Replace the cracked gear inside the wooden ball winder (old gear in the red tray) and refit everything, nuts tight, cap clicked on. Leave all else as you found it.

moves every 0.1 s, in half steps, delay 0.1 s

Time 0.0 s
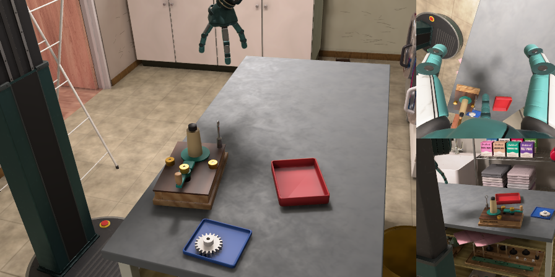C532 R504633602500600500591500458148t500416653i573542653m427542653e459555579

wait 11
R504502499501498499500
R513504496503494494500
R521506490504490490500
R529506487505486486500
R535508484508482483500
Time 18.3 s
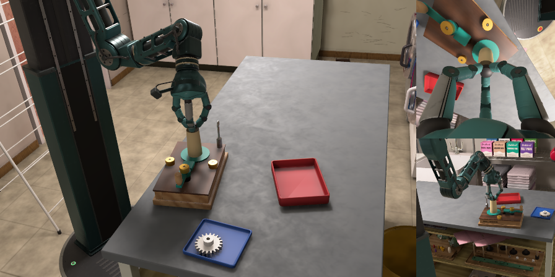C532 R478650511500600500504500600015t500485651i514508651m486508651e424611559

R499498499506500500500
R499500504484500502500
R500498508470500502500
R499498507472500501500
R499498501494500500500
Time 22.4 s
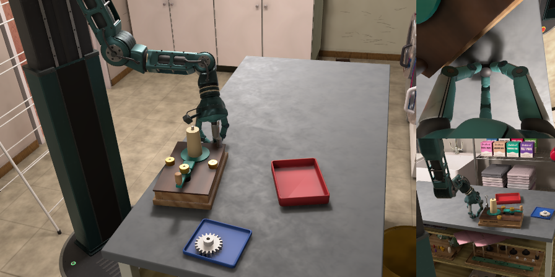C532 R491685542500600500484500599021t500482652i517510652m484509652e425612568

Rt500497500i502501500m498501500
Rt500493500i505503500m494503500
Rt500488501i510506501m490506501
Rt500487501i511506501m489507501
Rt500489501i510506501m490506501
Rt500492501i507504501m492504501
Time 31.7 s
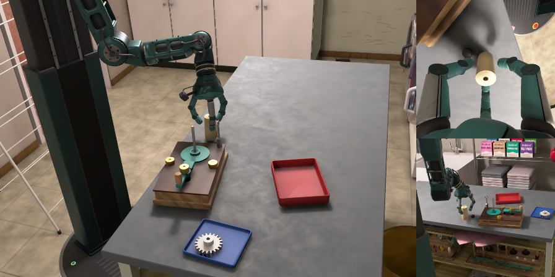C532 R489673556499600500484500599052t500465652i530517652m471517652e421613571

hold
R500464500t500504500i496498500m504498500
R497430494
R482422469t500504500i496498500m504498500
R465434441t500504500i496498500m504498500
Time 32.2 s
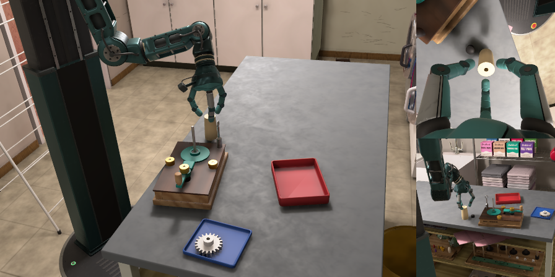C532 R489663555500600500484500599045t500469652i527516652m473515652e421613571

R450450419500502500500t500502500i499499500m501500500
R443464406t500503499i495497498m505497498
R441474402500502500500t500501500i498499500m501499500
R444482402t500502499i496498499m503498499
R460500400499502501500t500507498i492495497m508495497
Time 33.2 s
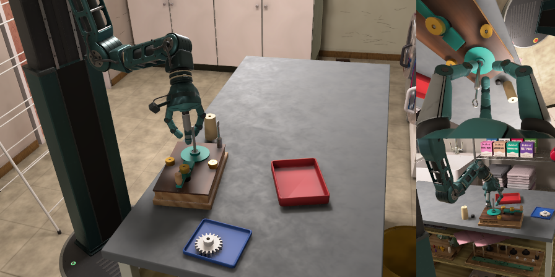C532 R475660512500600501487499599033t500474652i521512652m479512652e416613562

R517518497
R506506500
hold
hold
R500500500
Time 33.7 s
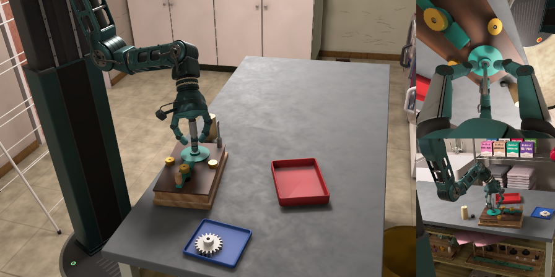C532 R478663511500600500487500599036t500474653i523513652m477513652e419613561

R500502500
R501512501
R500520500
R500524500
R500524500
R500520500
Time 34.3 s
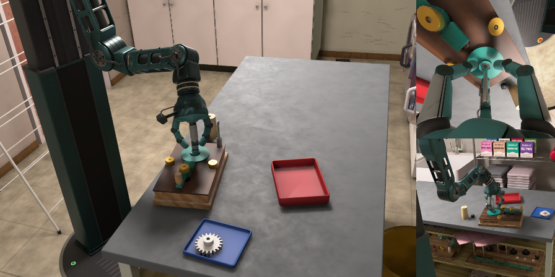C532 R478667511500600500487500599036t500474653i523513652m477513652e418613561

R500512500
R500506500
hold
hold
R500504500t500506500i495497500m504498500
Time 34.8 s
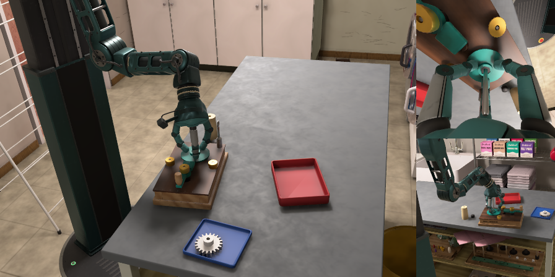C532 R478670511500600500487500599036t500474653i523513652m477513652e418613561

R500506500t500512500i491495500m509495500
Ri490494500m510494500
R499508501t500503498i496498498m504498498
Rt500505496i492496495m508496495
Rt500509495i488493493m512493493
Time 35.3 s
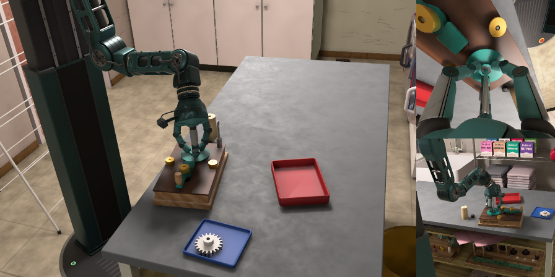C532 R478670511500600499487501599025t500480653i518510653m482511653e418613561

Rt500509496i489494495m511494495
Ri490494495
R499504501
R499486501
R501460501
R501430501
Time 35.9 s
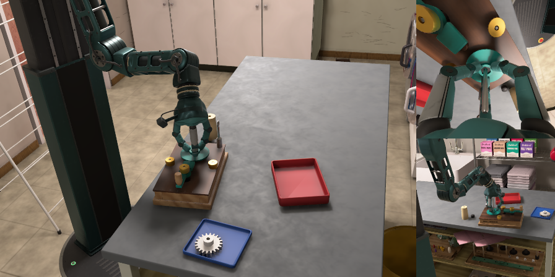C532 R478668511500600500487500599023t500481652i517510652m482510652e418613561

R500410500
R500402500
R506406497501498501500
R534434488501488501500
R566472477500476500500
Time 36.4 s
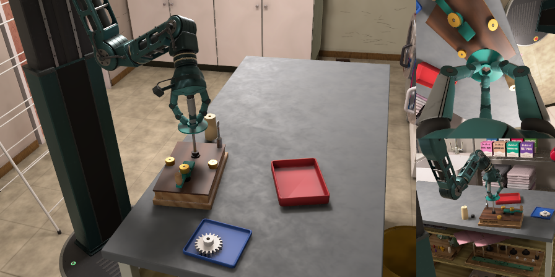C532 R479645511500600500486500599023t500481652i517510652m482510652e422612559

R587506470500468500500
R594528468500468500500
R590546470500468500500
R581560473499466499500
R566574477500466497500
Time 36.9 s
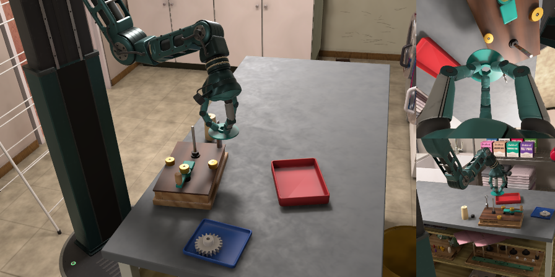C532 R501650503499600500459499591023t500481652i517510652m482510652e437605551

R551588482500468497500
R535594487500470497500
R524594492499470496500
R513584496499474496500
R504572499499480499500
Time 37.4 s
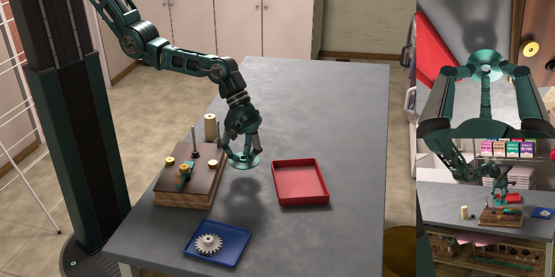C532 R512673499500600500435500576023t500481652i517510652m482510652e445599545

R500556500499488499500
R500542500
R500524500
R500508500
hold
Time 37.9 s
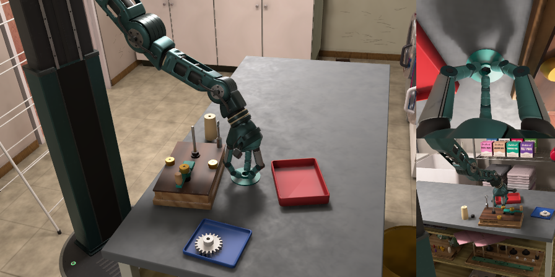C532 R513684499500600500429501571023t500481652i517510652m482510652e451594541

hold
Rm511493494
hold
R497502500
hold
hold
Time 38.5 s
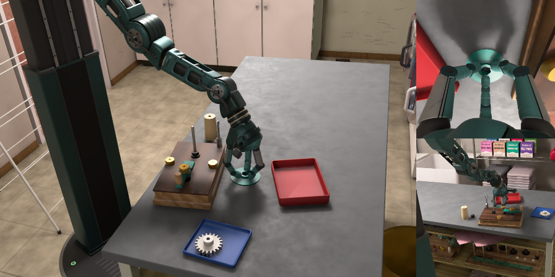C532 R513684499501600499429501571023t500481652i517510652m482510652e450594542

R500502500
hold
Rt500506497i492495496m508495496
Rt500502499i497498499m503498499
R500500500t500499500i501500500m499500500
Rt500499500i501501500
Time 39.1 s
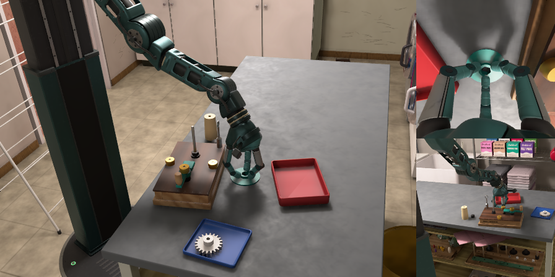C532 R512684499501600499429501571024t500480652i518510652m482511652e450594542

R500500500t500498500i502501500m499501500
R500498500t500498500i502501500m498501500
Rt500493500i505503500m495503500
Rt500492500i506504500m493504500
Rt500493500
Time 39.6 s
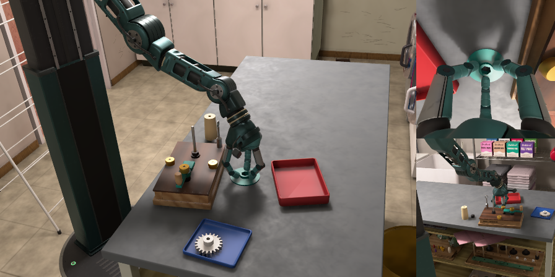C532 R512683499500600500429501571034t500475652i522513652m478513652e450595542

hold
Ri502501501
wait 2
Rm500500501
R500498500
hold
R500500500
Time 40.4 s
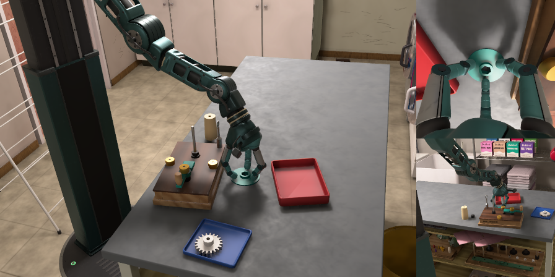C532 R512683499501600500429501571045t500469652i527515653m473515653e450595542

hold
hold
R500488500t500504501i495497500m505497500
R500476500500502500500
R497468500500516500500t500505500
R496464499500530500500t500504499i495497498m506497498
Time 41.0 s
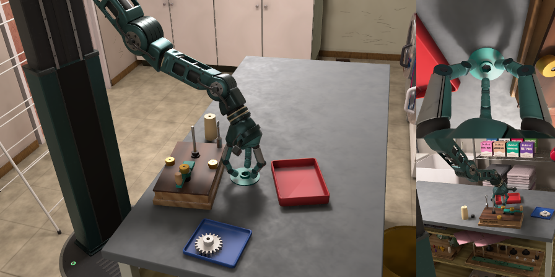C532 R512681499500600500430501571038t500472653i524514653m477514653e448596543

R491466497500536500500t500501500i499500500m500500499
R489468495500538500500m499500500
R484470493501538501500
R480472492501538501500
R477474492500538500500
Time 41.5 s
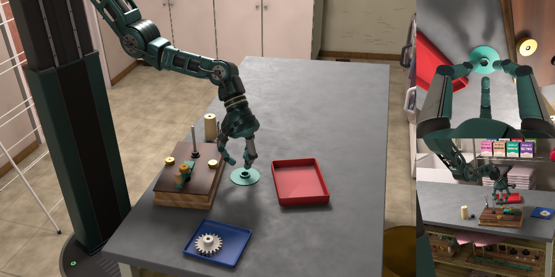C532 R510672498501600500455500589033t500474653i521512653m478512652e446599546

R473476491500538500500
R473480491499538501500
R471482489500538503500
R470484491501538501500
R470486488500538500500
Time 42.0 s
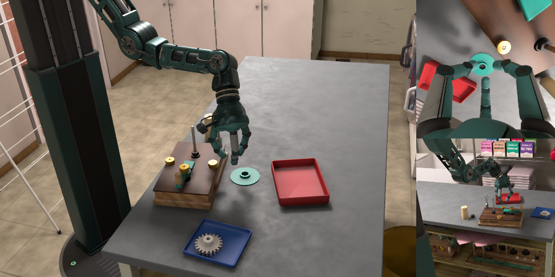C532 R503666496500600500489501599034t500474653i521512653m478513652e444600546

R467490488501538501500
R469488489501538501500
R469488489500536500500
R467490488499536501500
R467490488501538501500
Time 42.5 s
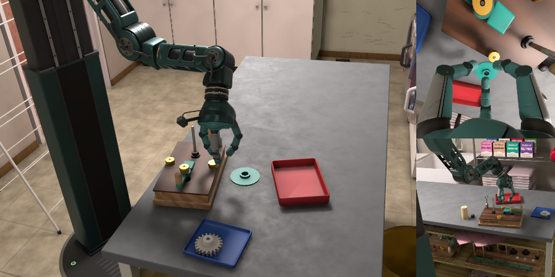C532 R495663493501600500524500597034t500474653i521512653m478513652e443600545

R470490488501538501500
R467492488500538500500
R467492488499538501500
R467492488501538501500
R467490488501538501500
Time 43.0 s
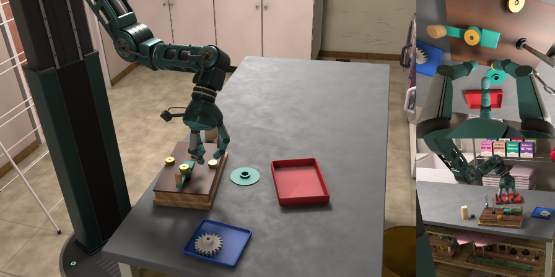C532 R486660489500600500556500583034t500474653i521512653m478513652e442600542

R467492488500538500500
R469492489500536500500
R467494488500536500500
R467494488500538500500
R469498489501538501500
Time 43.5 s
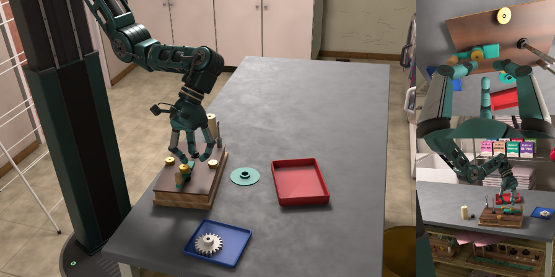C532 R478658486501600500580500559034t500474653i521512653m478513652e440599539

R473502491501534501500
R484504493500520503500
R494502497
R500500500500500500500
hold
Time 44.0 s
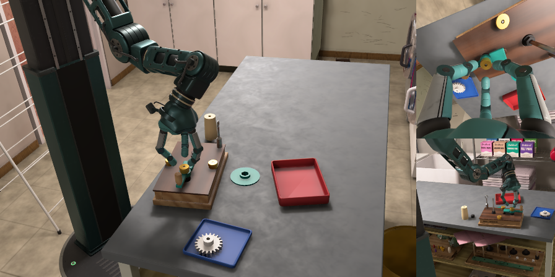C532 R472658484500600500592500539034t500474653i521512653m478513652e440598536

hold
R500510500
R500522500
R500526500
R500524500
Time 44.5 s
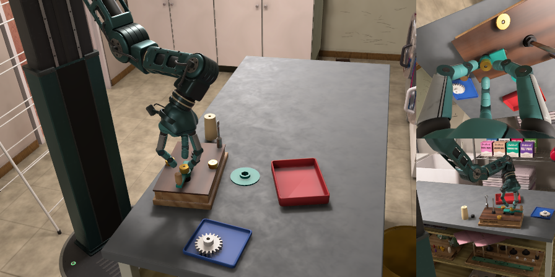C532 R472661484500600500592500539034t500474653i521512653m478513652e440598536

R500518500
R500512500
R500506500
hold
hold
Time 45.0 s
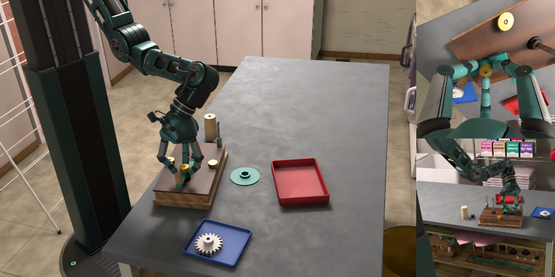C532 R472665484500600500592500539034t500474653i521512653m478513652e440597535

Rt500504500i497498500m502499500
R500498500500496500500t500506500i495497500m504498500
R500498500500484500500t500506500m504497500
R500500500500468500500t500506500i495497500m504497500
R500502500500438500500i499500500m504497500
R500504500500410500500t500506497i492496496m506496497
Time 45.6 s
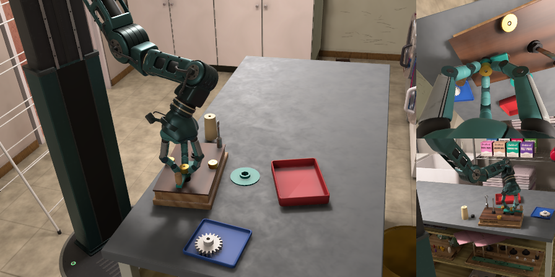C532 R472665484500600500587500550024t500480653i518510653m482510653e439599537

R501506501500396500500t500510494i486492492m512493493
R500506503500394500500t500512493i483490490m515492491
R499506501499394499500t500515493i481489489m517490490
R499504501500394497500t500517492i478487487m520488488
R499504501501394499500
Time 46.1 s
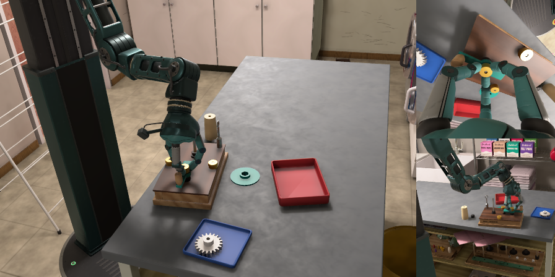C532 R472665484500600500515500599020t500482652i516509652m484509652e427608547

R499504501500402500500t500517491m521488487
R500502500499438499500
hold
hold
hold
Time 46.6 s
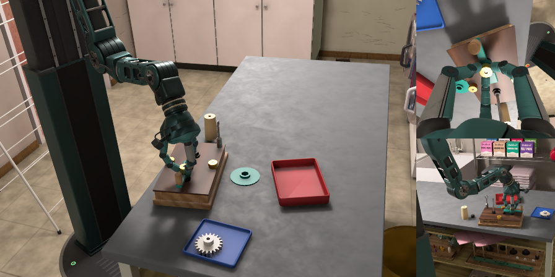C532 R472665484500600499452500588020t500483651i516509652m484509652e420610549

Rt500508496i488493494m511494494
R497502500500504500500t500500501i499500500m501500500
R497500500500516500500t500499500i501500500m499500500
R499498501501534501500t500499500i501501500m499500500
R500498500501566501500t500499499i502501500m499501500
R500498500500594500500t500498499i502501500m498501500
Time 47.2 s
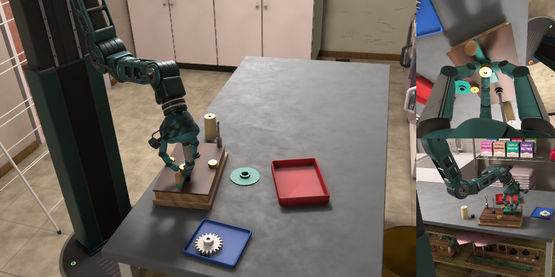C532 R472665484500600500463500593024t500480652i517510652m482511652e421610549

R501498501500608500500t500498499i503502500m497501500
R503498500500610500500
R504500499500612500500t500498500m499500500
R504500499500612500500t500498501i501501500
R501500499499610501500t500498501
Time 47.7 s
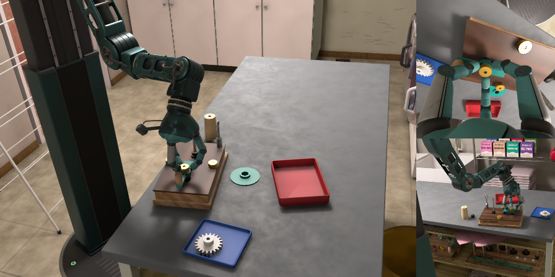C532 R472665484501600500553499585030t500478651i520512652m479512652e432605543

R500498500500610500500m499500500
R500498500501610501500t500499500
R499498499501604501500
R499498499501566501500
hold
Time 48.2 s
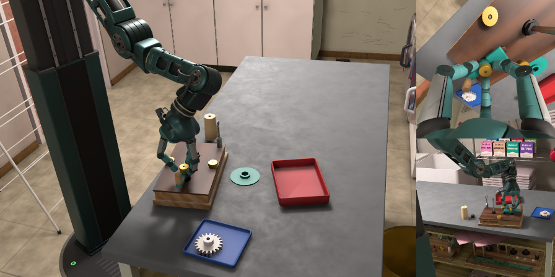C532 R472665484500600500600500502033t500475652i521512652m478512652e444592530

R500500500500504500500
hold
hold
R500500500500498500500t500502500i498499500m502499500
R501502499500494500500t500504500i496498500m504498500
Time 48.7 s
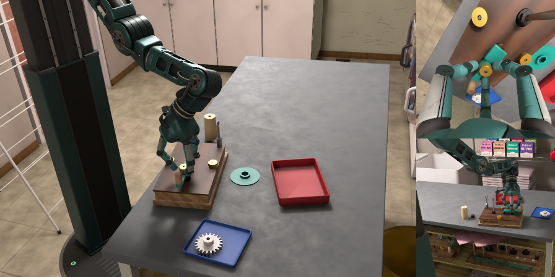C532 R472665484500600500600500491033t500475652i521512652m478512652e445590528

R500502500500484500500t500504500
R500500500500466500500t500504500i496498500m504498500
R500500500499434499500t500502500i499499500m502499500
R500502500499406499500t500502499i495497498m504498498
R499502501500392500500t500506497i491495495m507496496
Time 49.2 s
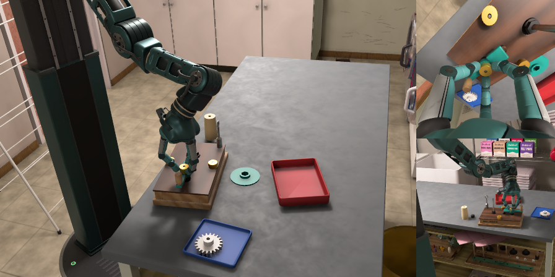C532 R472665484500600500598500518024t500479653i518510653m483510652e443594532

R499502501500390500500t500509496i489493494m510494495
R500500500500390500500t500509496i489493494m511494495
R500500500500390500500t500509496i488493494m511493494
R499500501500390500500
R497500500499388499500
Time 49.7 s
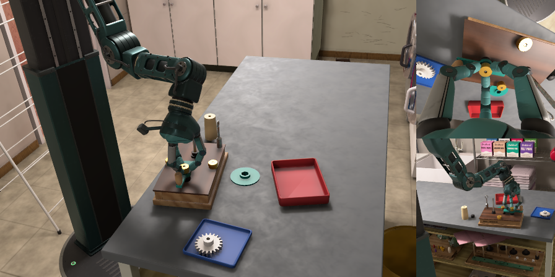C532 R472665484500600501539499592021t500481652i516509652m484509651e431606544

R499500499499390499500i489493494
R499500499499398499500
R500500497499434499500
R500500497499474499500
hold
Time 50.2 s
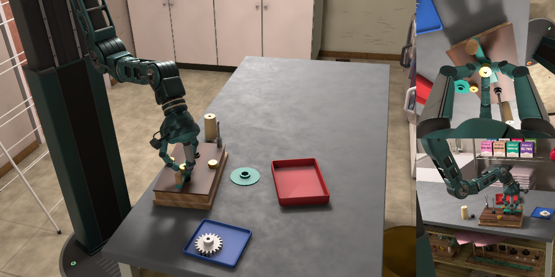C532 R472665484500600500453500589021t500481652i516509651m484509651e420610549

hold
Rt500507497i491495496m509494496
R499500499501504501500t500503499i497498499m503498499
R500498497501518501500t500499500i501500500m499500500
R500498497501536501500t500499500
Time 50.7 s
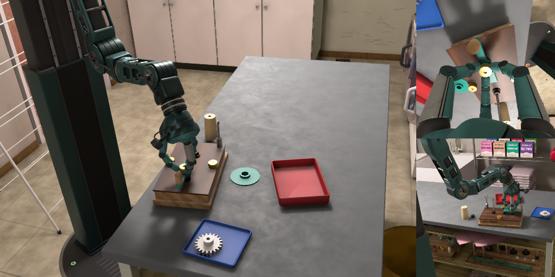C532 R472665484500600500453500588022t500480652i516509652m483510652e420610550

R500498500500566500500t500498500i501501500m499501500
R500500500500594500500t500497500i502501500m499501500
R501500501499608501500t500498500
R503500500500612503500
R503500500501612501500i502501500
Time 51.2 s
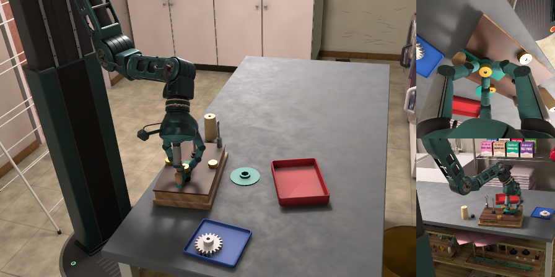C532 R472665484500600500525500597028t500477652i519511652m481511652e427608547

R501500499500610500500t500499500m499501500
R500500500500610500500t500498500i502501500m498501500
R500498500500610500500
R500498500500610500500
R499500499501604501500
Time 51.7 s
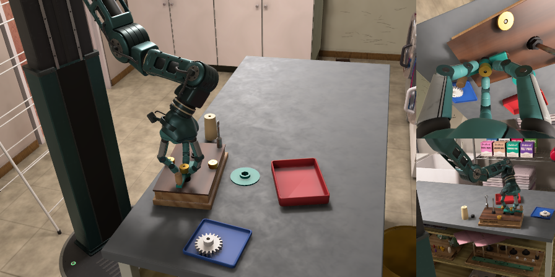C532 R472665484501600500595499531032t500475652i521512652m479512652e440598536

R499500499501566501500
R499498499
R500500500500504500500
hold
hold
